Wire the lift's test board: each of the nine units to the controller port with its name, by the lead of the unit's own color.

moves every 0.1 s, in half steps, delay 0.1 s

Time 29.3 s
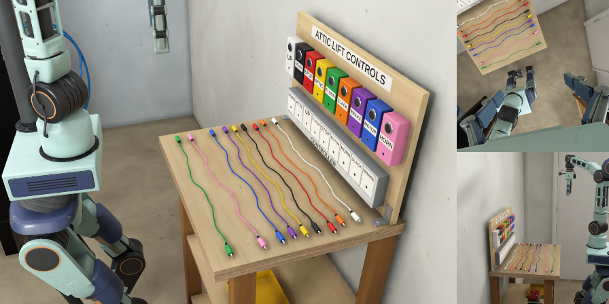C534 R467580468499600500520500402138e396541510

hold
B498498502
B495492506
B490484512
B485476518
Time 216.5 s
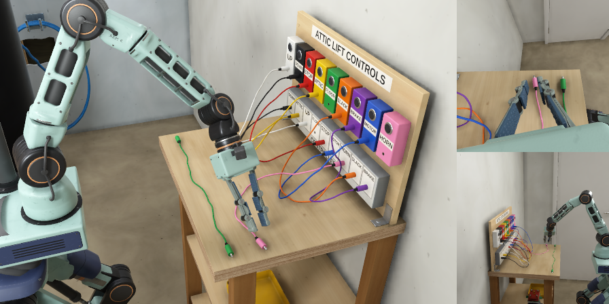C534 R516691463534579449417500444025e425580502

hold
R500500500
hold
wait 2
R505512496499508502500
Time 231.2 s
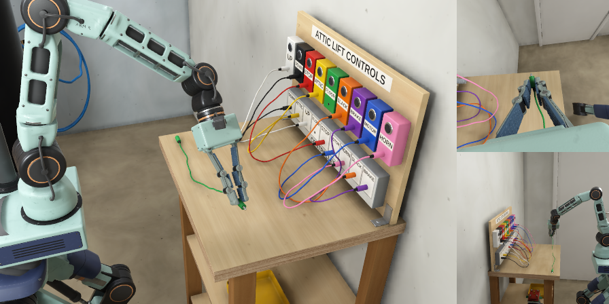C534 R505671467533579448416499446013e408573493

R524426559500464500500
R524436570500464500500
R522450581500464500500
R520468587500464500500
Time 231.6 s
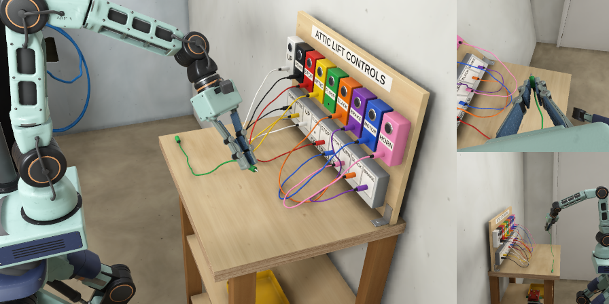C534 R511655480546579459434499425013e399570489

R519482591500464500500
R516492596500462500500
R513502597500462500500
R513508597501464498500
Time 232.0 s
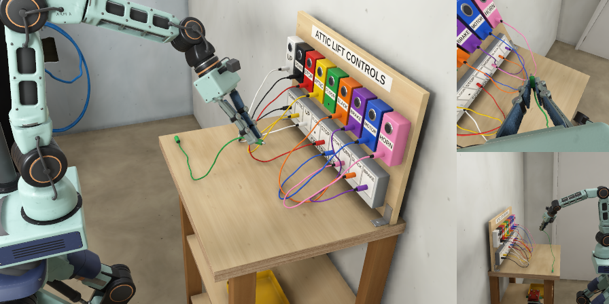C534 R514652501555579473457498410013e397570489

R513514597503464499500
R515518598502462501500
R520522594500462500500
R528526590500464500500
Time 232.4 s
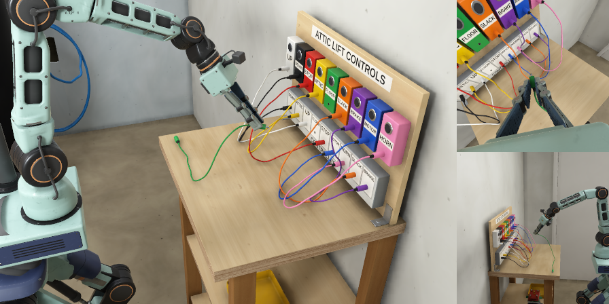C534 R518655522560579489483499401013e400571492

R537532586503464499500
R549540572503462499500
R561546554500462500500
R569554540500464500500
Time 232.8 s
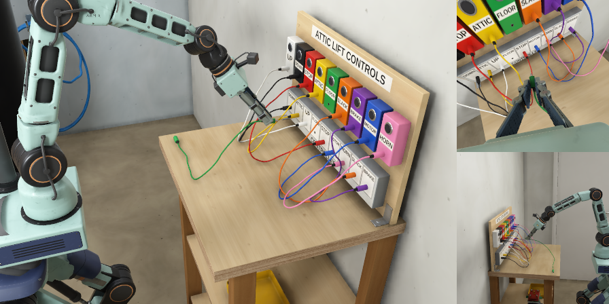C534 R526663539560579506511499401013e409573498

R575558535501466498500
R574558533501474498500
R567554536503486499500
R556546539
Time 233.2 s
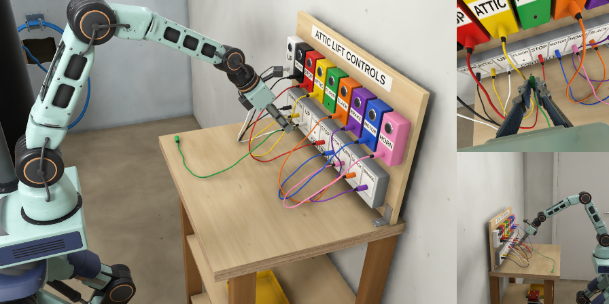C534 R542675548557580519532499405013e427581501

R545538534
R533530526
R522520517
R513510509
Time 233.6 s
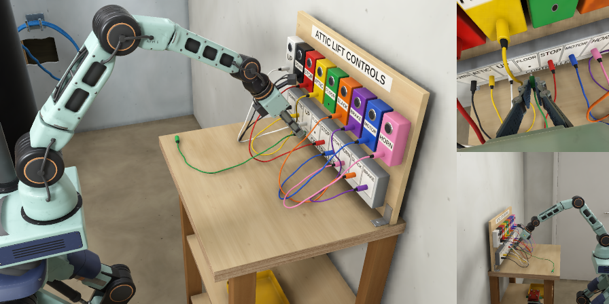C534 R551683554557579520533500406013e438589506

hold
hold
R498500499
hold
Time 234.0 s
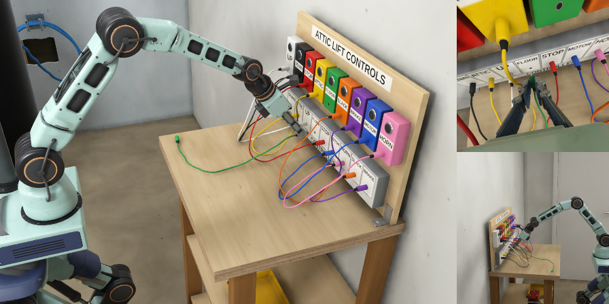C534 R552684555558579520533500406013e440590507

hold
hold
R509500504500502500500
R518500505500504500500
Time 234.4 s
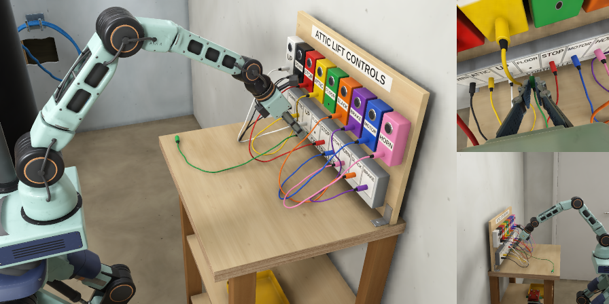C534 R552684555558579520533500406013e440590507

R518502505498504499500
R514500504
R512500503
R512500503
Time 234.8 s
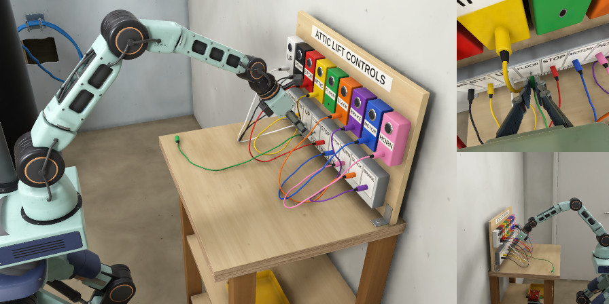C534 R556684556558579518531499405013e442592509

R514500504501498498500
R520500506502496497500
R528502509503496495500
R533502512
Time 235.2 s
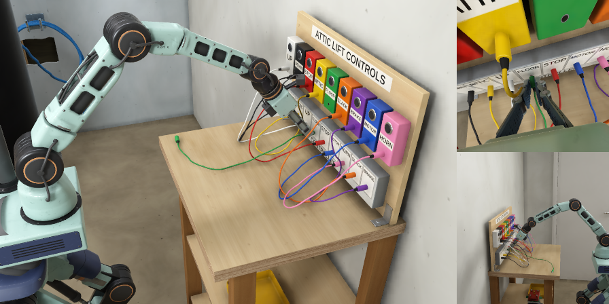C534 R557684557558579519532499405013e443594509

R527502510
hold
R522502510503500492500
hold
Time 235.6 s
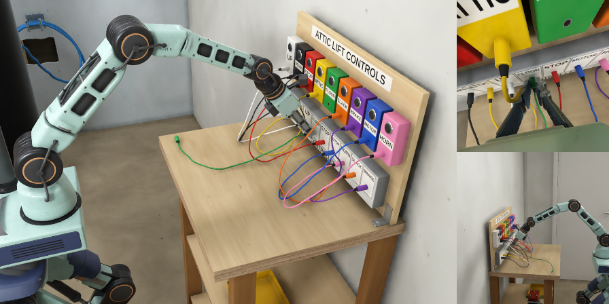C534 R559684557558579519533499405013e445595509

hold
R509500504501498498500
R499498502500498500500
R497498501
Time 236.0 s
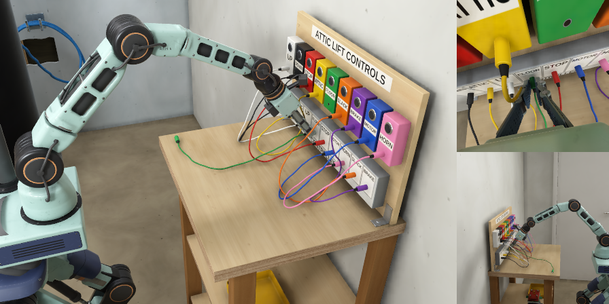C534 R559684557558579520533499406013e445595509

R497498501500500500500
hold
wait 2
R497498501500500500512
hold
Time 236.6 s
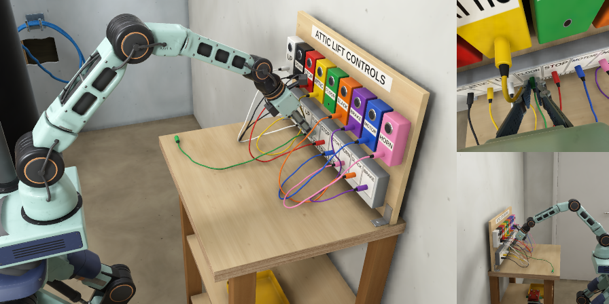C534 R559684557558579519533499406013e444594509

hold
R498502499
R486492496
R463470488
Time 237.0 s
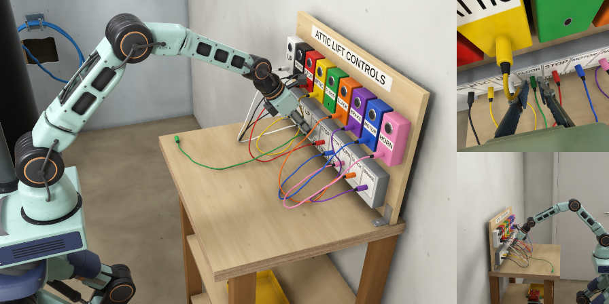C534 R558684557558579519533499406025e444594509

R438450481500494500500
R424444477500482500500
R422448478500474500500
R422454480499466502500
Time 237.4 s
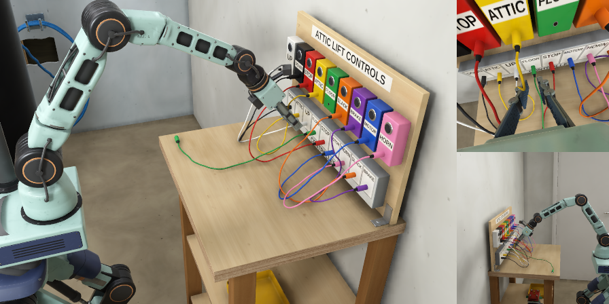C534 R545674553557579524541499409025e434585502

R422460485499462502500
R421464487501462503500
R416470493501462503500
R416476498499462502500
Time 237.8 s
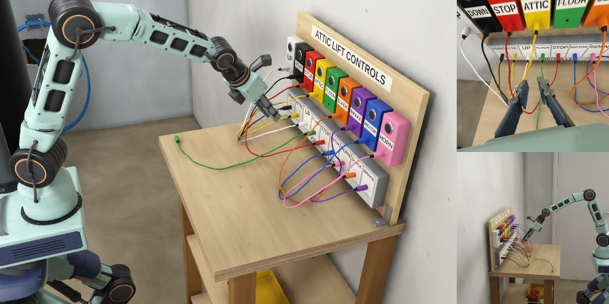C534 R527665550548579538563499422025e423577487

R415484502499462502500
R415490507501462503500e457488474
R415496509501462503500
R415502514502462501500
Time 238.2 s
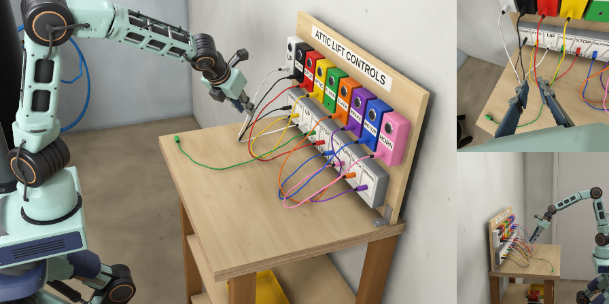C534 R509662550536579550582499442025e412573481

R416510519502460501500
R417518522501460503500
R420522524501462503500
R420526527499462502500
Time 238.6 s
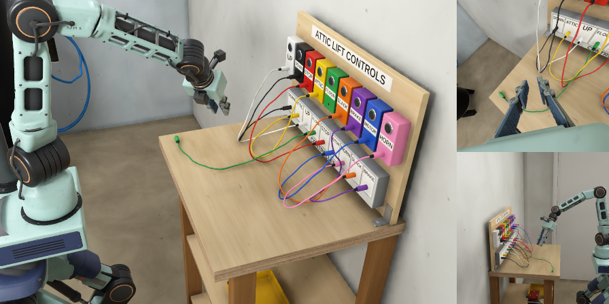C534 R491664554520579558595500468025e405572481

R424530529499462502500
R427534529501464503500
R429540528502464501500
R431546529500462500500
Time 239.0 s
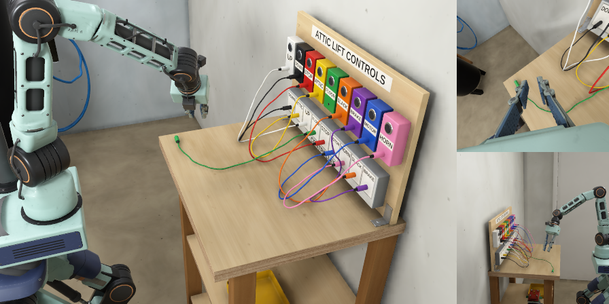C534 R474671561503579561600500495025e405572480

R441552528500470500500
R447558530499480502500
R457556527499490502500
R471554519
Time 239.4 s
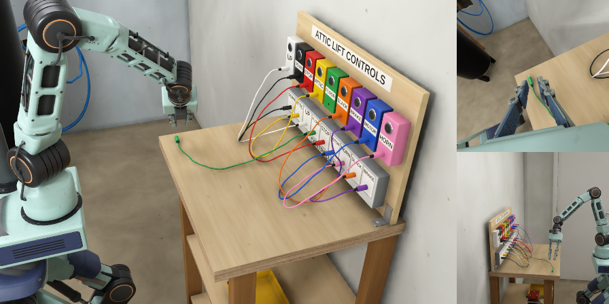C534 R461683567490579561599501515025e415575477

R485544512
R493530507
R497518505
hold
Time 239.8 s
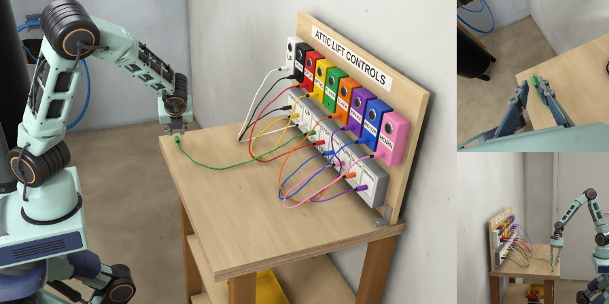C534 R458691570490579561599501515025e423578476

hold
hold
hold
hold
R501508510501490498500
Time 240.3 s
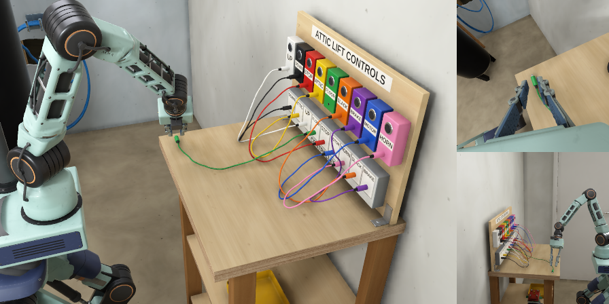C534 R458692570490579560599501515025e424578476

R501520517501480498500
R501530513500482500500
R502534508500488500500
R501530503
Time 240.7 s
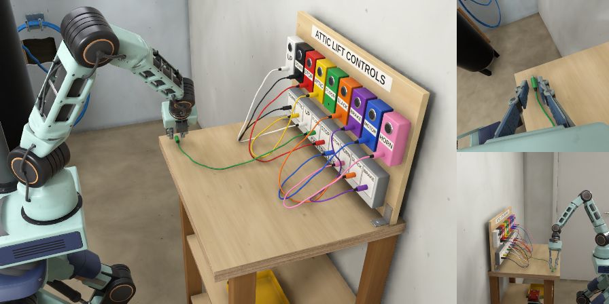C534 R458697572484579559596500526025e432582476

R502522501
R498512499
hold
hold
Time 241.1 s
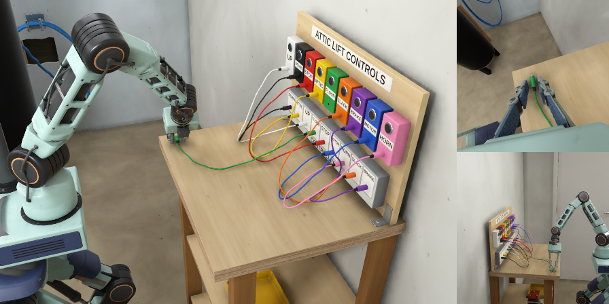C534 R458700573483579559596500528025e437585476

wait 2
R500504500500500500490
R500504500500500500490
R500504500500500500490
R502502501500500500480
hold
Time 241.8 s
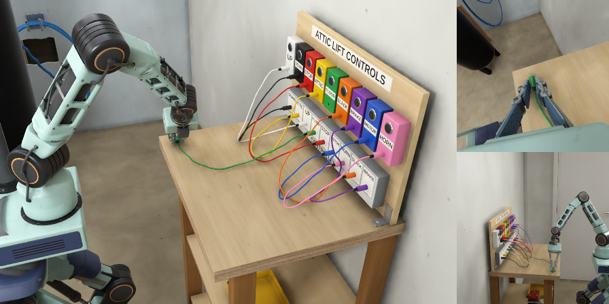C534 R458700573482578560596500528014e437585476

hold
hold
hold
R504488500
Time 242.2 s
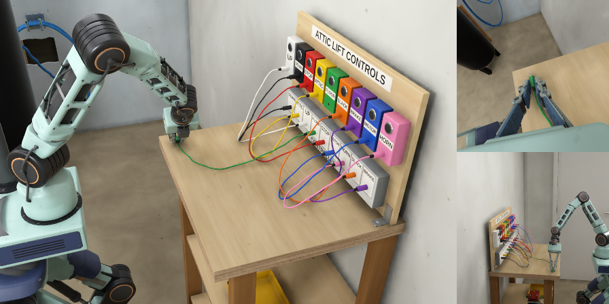C534 R458700573482578559596501528013e437586476

R511466498
R520440494500506500500
R530422494500514500500
R540418493500524500500
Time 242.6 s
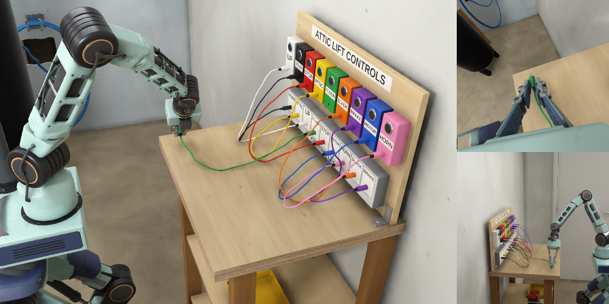C534 R462691572485579560597500524013e432582476

R548422493500532500500
R551428495500536500500
R554434494500536500500
R560438491500536500500
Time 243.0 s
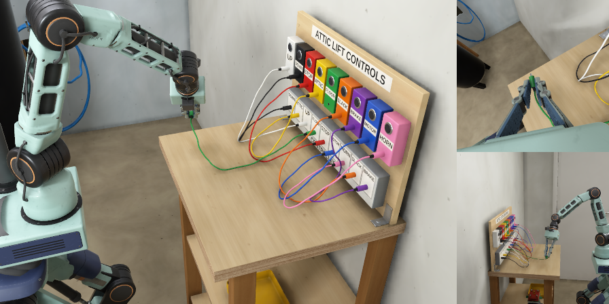C534 R472675570500579561600500501013e416575479

R565442492502536501500
R567446489502536501500
R569450483501538498500
R570456474499538497500
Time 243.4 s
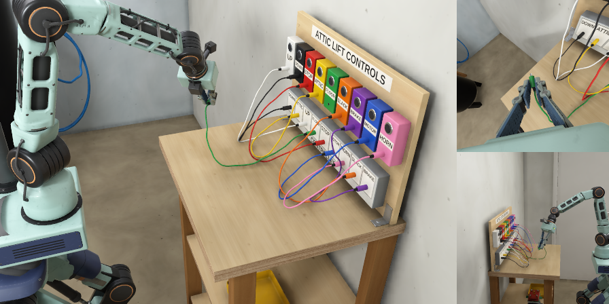C534 R487662568516579559596501473013e408572483

R569462466498536499500
R569470459500536500500
R568476454501536498500
R567482448501538498500
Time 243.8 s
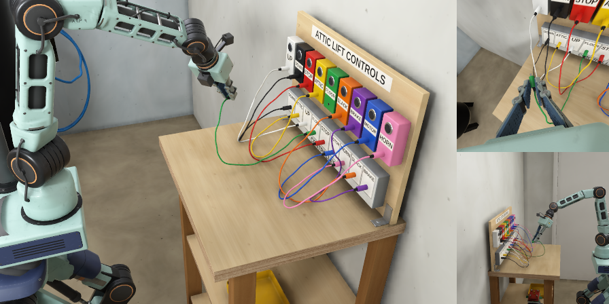C534 R501655560531579553586500448013e406572484

R566488443500538500500
R563494443500536500500
R566496443498538499500
R569500449498538499500
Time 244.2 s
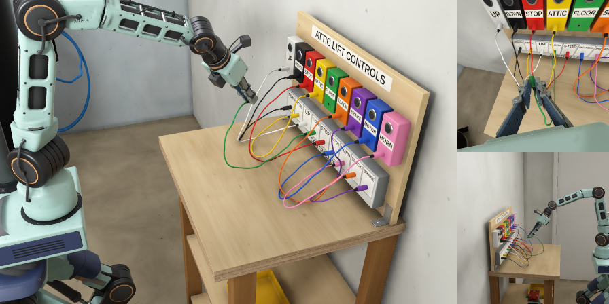C534 R516653548544579542568501427013e407572484

R575502458500538500500
R578506467500536500500
R583508478500536500500
R588510490501532498500
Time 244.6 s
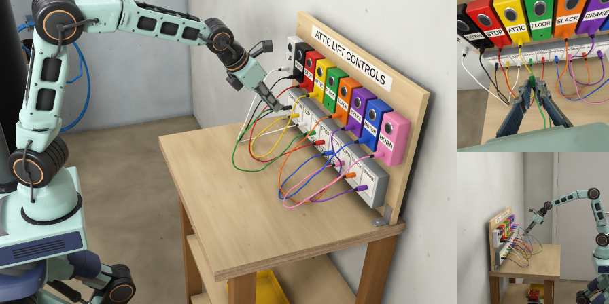C534 R532653539554580528546500411013e415574485

R590514501499522497500
R580514509499510497500
R563512513
R547508512
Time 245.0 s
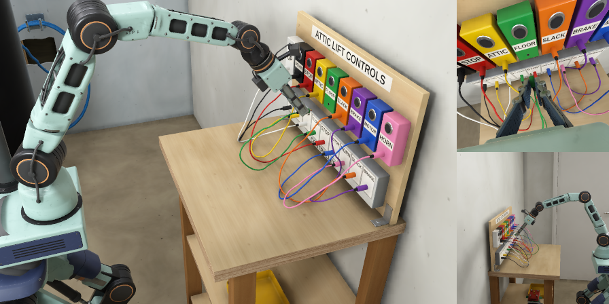C534 R550656540557579520533499406013e430581490

R533506512
R519504508
R508502503
hold
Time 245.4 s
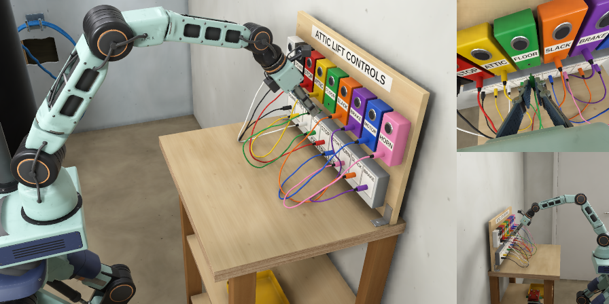C534 R557658542558579520534500406013e437585492

hold
hold
hold
hold
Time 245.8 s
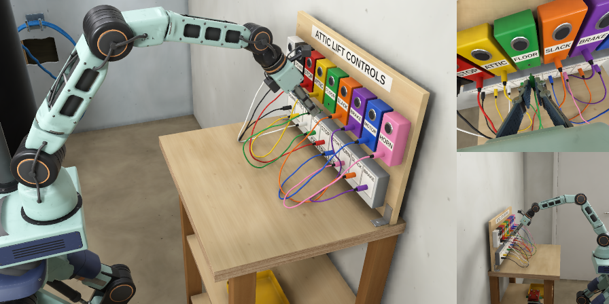C534 R557658542558579520534500406013e437585492

hold
R504486500500504500500
R508474503499508502500
R511476505499508502500
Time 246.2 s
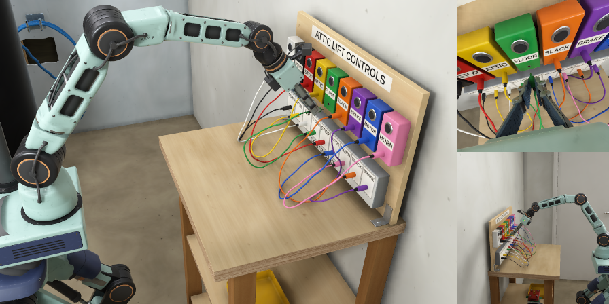C534 R557655542558579519532500405013e437585492

R514486504500508500500
R514494504
R512498503
R511500502
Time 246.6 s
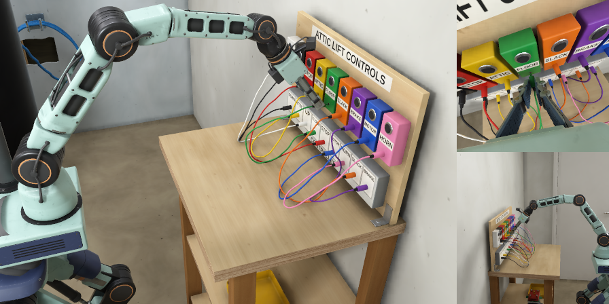C534 R560653543559579516527500404013e439587495

R511500505
R511500505
R511500505
hold
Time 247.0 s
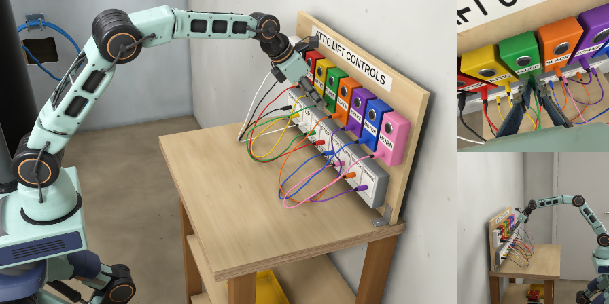C534 R561653543558580516527499404013e441588495

R508500503501500498500
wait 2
R509500504502496497500
R511500502502494497500
R514500504502492497500
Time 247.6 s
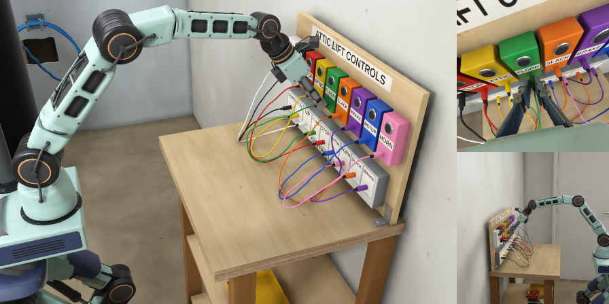C534 R561653543558580517528500404013e441589495

R519500508500492496500
R527500510502496494500
R533502515503498492500
R528500511
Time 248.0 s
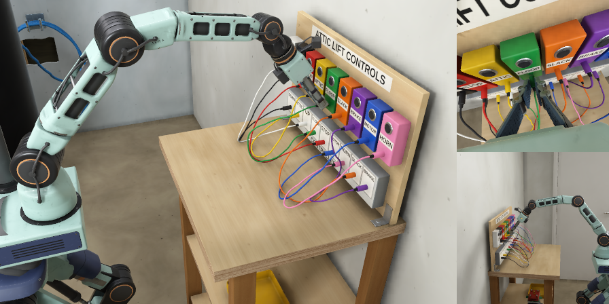C534 R563653543557580519532500405013e443590494

hold
R522500510
hold
hold
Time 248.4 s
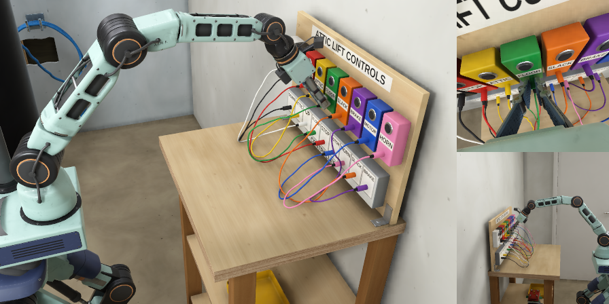C534 R564653544557580519533499406013e444591494

R508498505502500497500
R499498502501500498500
R496498502
R496498502500500500500
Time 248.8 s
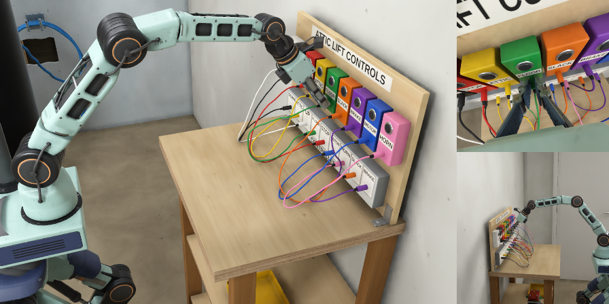C534 R564653544557580519533499406013e443590494

hold
R497498501
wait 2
R497498501502500501540
R494498501502500501540
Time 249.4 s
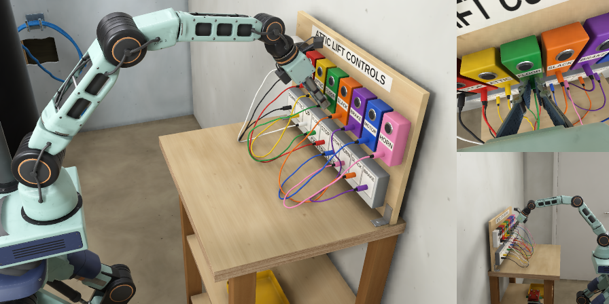C534 R564653544558579519533499405013e443590494

R496498500500498500540
R500500500500500500535
R500502500500500500500
R500500500
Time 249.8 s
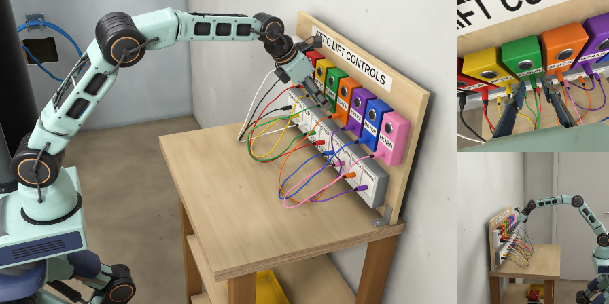C534 R563653544557580520533500405047e443590494

hold
hold
R482498495
R450490485501500498500
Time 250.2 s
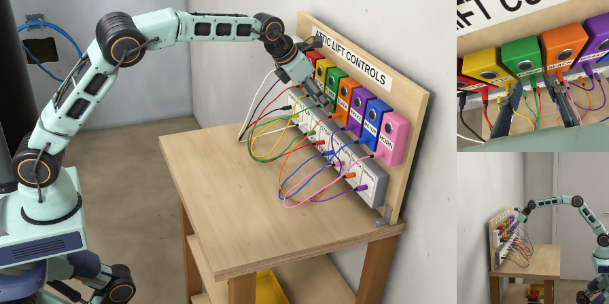C534 R563653544557579520533500406056e443590494

R424480474
R409474467502500497500
R403470466500500496500
R400464466500500496500
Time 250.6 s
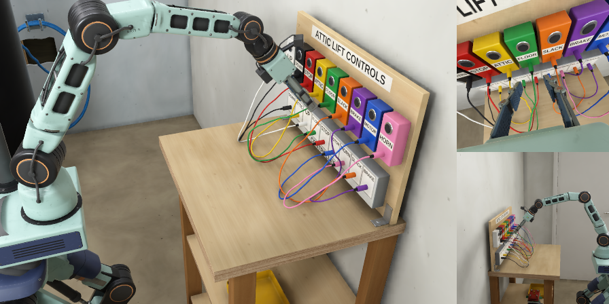C534 R549649539559578521533500406056e428579489

R407458471502500497500
R417456470501500498500
R430458476500500500500
R444462483500500500500
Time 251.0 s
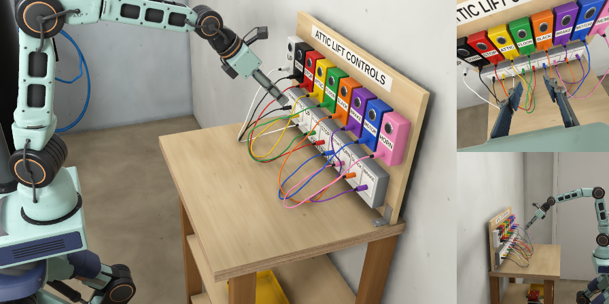C534 R529640532563575522533500406056e403571487

R461468487
R477478492
R488486497
R496494500
